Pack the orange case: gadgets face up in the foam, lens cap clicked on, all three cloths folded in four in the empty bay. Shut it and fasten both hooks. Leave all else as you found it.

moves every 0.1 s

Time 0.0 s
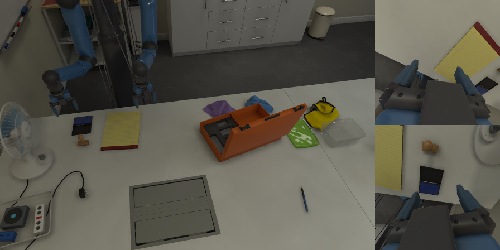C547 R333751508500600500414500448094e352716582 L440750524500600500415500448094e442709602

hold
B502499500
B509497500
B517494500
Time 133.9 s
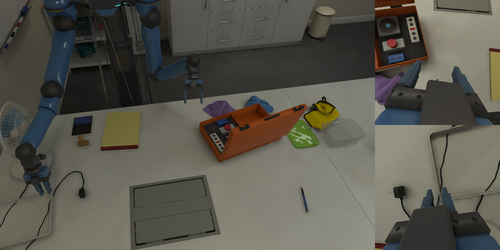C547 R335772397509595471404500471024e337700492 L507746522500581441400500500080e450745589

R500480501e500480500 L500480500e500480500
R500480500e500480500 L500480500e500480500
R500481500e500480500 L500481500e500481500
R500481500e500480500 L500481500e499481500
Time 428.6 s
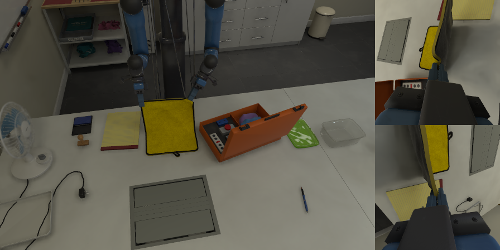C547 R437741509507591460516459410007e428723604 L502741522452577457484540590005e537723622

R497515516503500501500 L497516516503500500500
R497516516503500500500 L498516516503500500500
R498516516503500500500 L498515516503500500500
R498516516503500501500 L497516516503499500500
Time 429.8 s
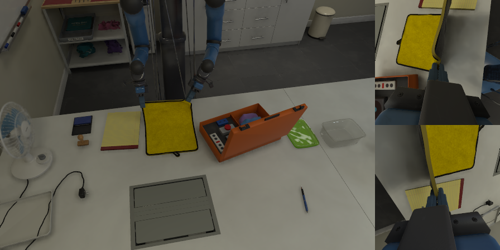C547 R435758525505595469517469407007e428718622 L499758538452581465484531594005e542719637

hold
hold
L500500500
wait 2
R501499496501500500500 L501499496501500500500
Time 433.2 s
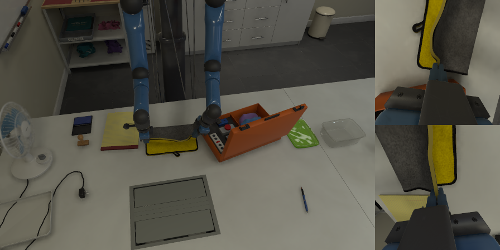C547 R443777476496598518513518403007e435716545 L508777485461591511486482597002e534713557

R502517491504501500500 L501515490503501499500
R501518491504501501500 L502516491503501499500
R501517491504501501500 L502516492503501499500
R502513493503500501500 L502513493502501499500
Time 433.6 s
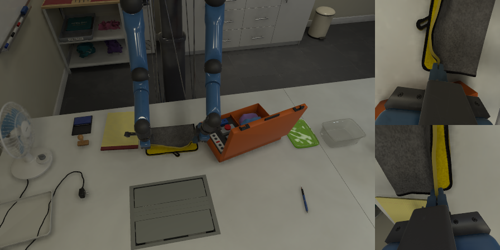C547 R443785472496597525512525404007e436710534 L509784481462591517488477597002e534705547

R501509496502500501500 L501509495502501499500
R500504498 L500504498
R500501500
hold
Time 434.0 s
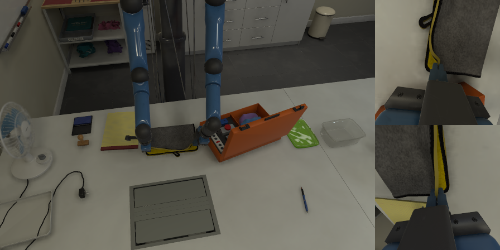C547 R444788471495596527512527404007e437707531 L509786479463591518488476596002e533701542

hold
hold
hold
R500499500500500500503 L500500500500500501510
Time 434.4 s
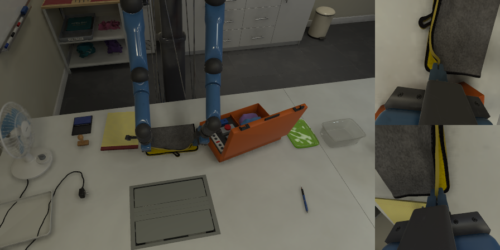C547 R444788471495596526512527404007e437707531 L509786479463591518488476596002e533701542

R500499500 L500500500500500501507
hold
hold
R500500500500500500509 L500500501500500500505
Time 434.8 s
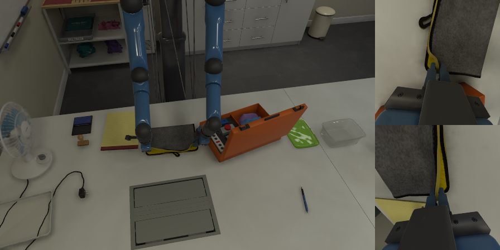C547 R444787471495596526512527404009e437707531 L509786479462591518489476596012e534701542

hold
hold
L500499500
R500499500500500500509 L500499500500500499508
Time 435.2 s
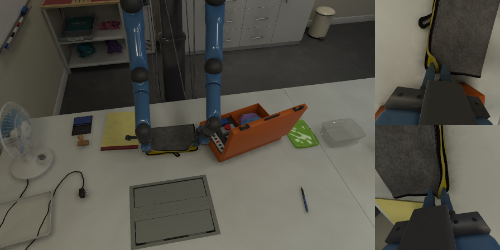C547 R444788471495596526512527404018e437707531 L509786479462591518489476596017e534701542

hold
L500500500500500500500
hold
R500498500500500500503 L501497499499500500503
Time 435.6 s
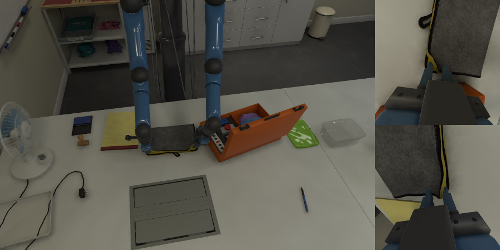C547 R444787471495596526512527404027e437707531 L509786479462591518488476596025e534701542

R500493499498500499500 L501492498498500499500
R501487497495500499500 L501486497496499497500
R501481496493501499500 L501480496494499495500
R501481498494504499503 L502479498494499495503
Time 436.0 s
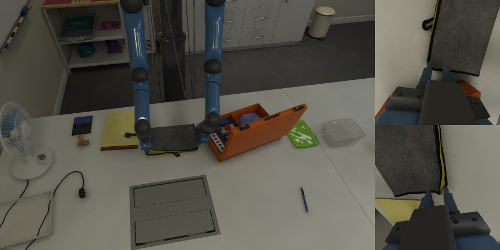C547 R444782469496598520511520403030e436710535 L510781477466593512487482598028e533706548

R501486501496508500500 L503482500495498496500
R501492503497512501500 L504487502496497497500
R501496503498515501500 L504490503497496498500
R500497505499516501500 L505492504497496498500
